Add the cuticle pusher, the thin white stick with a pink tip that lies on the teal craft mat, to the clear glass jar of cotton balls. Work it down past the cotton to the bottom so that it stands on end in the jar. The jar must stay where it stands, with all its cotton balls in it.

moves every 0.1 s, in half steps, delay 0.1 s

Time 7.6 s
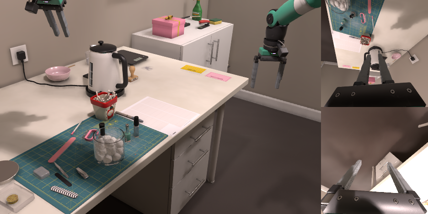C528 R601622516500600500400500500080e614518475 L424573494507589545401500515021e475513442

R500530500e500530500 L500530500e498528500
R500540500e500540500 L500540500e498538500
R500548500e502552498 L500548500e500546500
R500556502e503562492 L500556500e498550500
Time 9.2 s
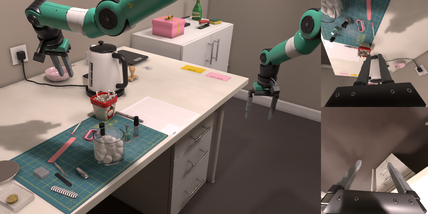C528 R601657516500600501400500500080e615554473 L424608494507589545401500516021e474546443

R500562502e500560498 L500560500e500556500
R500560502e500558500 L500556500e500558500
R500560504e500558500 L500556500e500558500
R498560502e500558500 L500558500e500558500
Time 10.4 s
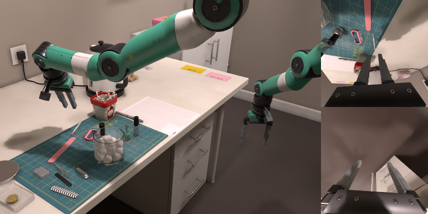C528 R601688516500600501400500500080e615586473 L424639494507589545401500516021e474579443

R498562502e500560498 L502560500e500558500
R500562502e500560498 L500560500e500558500
R500560502e500558500 L500558500e500558500
R500554502e500552504 L500554500e500558500
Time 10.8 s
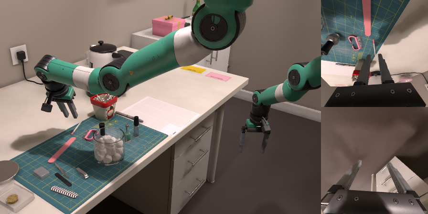C528 R601697516500600501400500500080e615594473 L424648494507589545401500516021e474586443

R500546502e495538514 L500544500e500558500
R498536502e495528514 L500536500e502546500
R500526502e497520508 L500526500e500532500
R500516500e500514502 Le500518500
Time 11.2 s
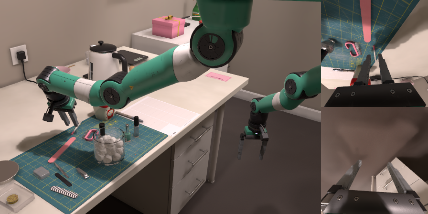C528 R601706516500600500400500500080e614602475 L424656494507589545401500515021e475597443

L502508498
hold
hold
L500502500
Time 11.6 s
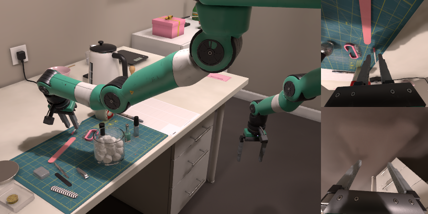C528 R601707516500600500400500500080e614603475 L424658494507589545401500516021e475599442

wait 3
L500504500
L500508500
L500512500
L500512502500500498494
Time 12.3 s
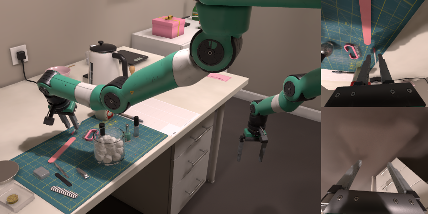C528 R601707516500600500400500500080e614603475 L424659494507589545401500516021e475598442

L498512502
L498512502
L498512500
L500512500
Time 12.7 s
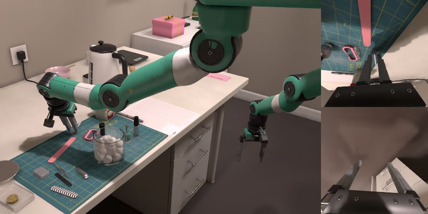C528 R601707516500600500400500500080e614603475 L424661494508589545401501516015e474597443

L500512500
L500512500
L500510500
L500508500
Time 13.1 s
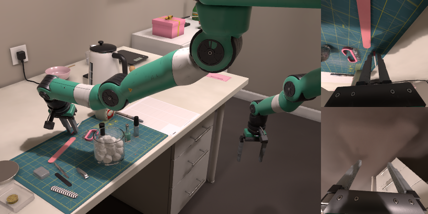C528 R601707516500600500400500500080e614603475 L424663494508589545401501516015e473596443

L500506500
L500506500
L500508500
L500500500
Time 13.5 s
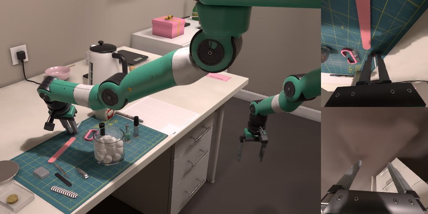C528 R601707516500600500400500500080e614603475 L424663494508589545401501516015e473596443

hold
hold
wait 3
L500500500500500500484
hold
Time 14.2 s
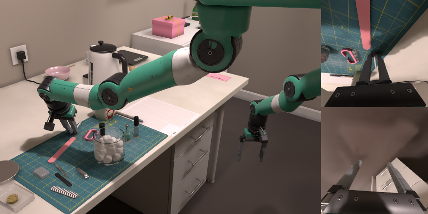C528 R601707516500600500400500500080e614603475 L424663494508589545401501516015e473596443

hold
hold
hold
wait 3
L502488498498506504500
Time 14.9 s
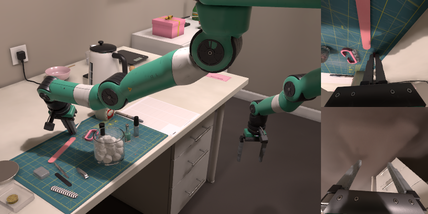C528 R601707516500600500400500500080e614603475 L424663494508589545401501515004e473596443

L504476494499512508500
L507468488499524516500
L511464481502536524500
L512462475502546534500
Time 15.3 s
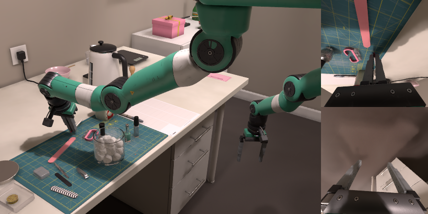C528 R601707516500600500400500500080e614603475 L425659493506590544403495523004e475599442

L512460473505552542500
L512458475505556546500
L513454477507556550500
L515448481509554554500
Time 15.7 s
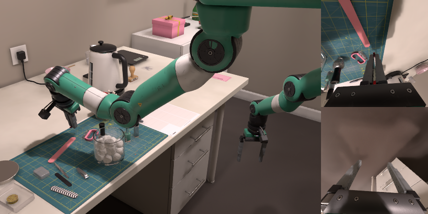C528 R601707516500600500400500500080e614603475 L427651489496589546421469553004e483609438

L517446483510554555500
L521446485510554555500
L525446486508554556500
L529446486508552556500
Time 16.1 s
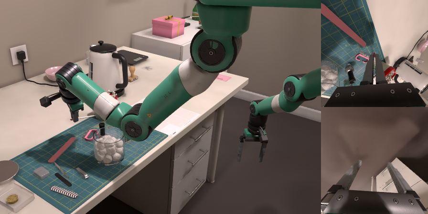C528 R601707516500600500400500500080e614603475 L430642486483583553455445571004e490617434

L533446486508552558500
L537448484510552557500
L541446483510552557500
L543446481510550557500
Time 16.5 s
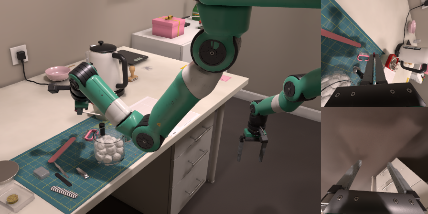C528 R601707516500600500400500500080e614603475 L435634483475574562492435575004e496621430

L545442481510548559500
L543440481512546561500
L543438479512544563500
L543438479510542563500
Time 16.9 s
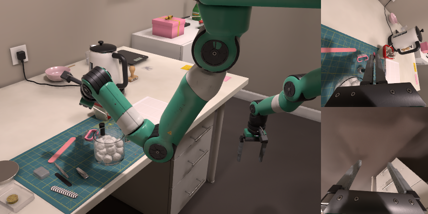C528 R601707516500600500400500500080e614603475 L444623480469559575540437566004e506626423

L542442475508540564500
L542452473504540564500
L540464471498540564500
L540478469492538563500
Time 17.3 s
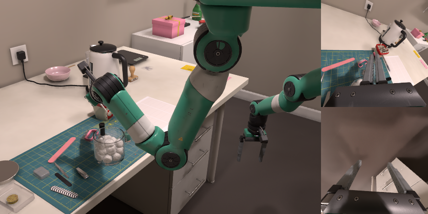C528 R601707516500600500400500500080e614603475 L451615475468545583574457552004e513628419

L538494467486538559500
L536510470481534553500
L532520472481530545500
L525526480484524533500
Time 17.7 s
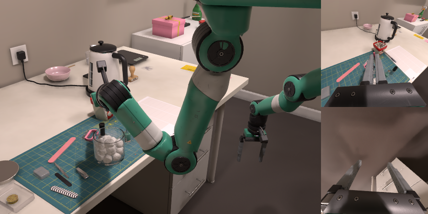C528 R601707516500600500400500500080e614603475 L457615470471543586592489537004e518630417

L519526485487518521500
L509518491493510510500
hold
hold
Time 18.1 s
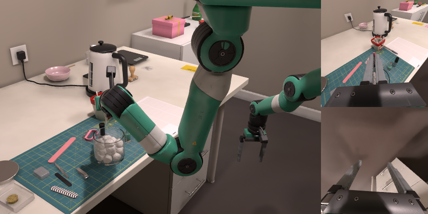C528 R601707516500600500400500500080e614603475 L460618468473545585595500530004e520630417

L500500500498500500500
hold
hold
hold
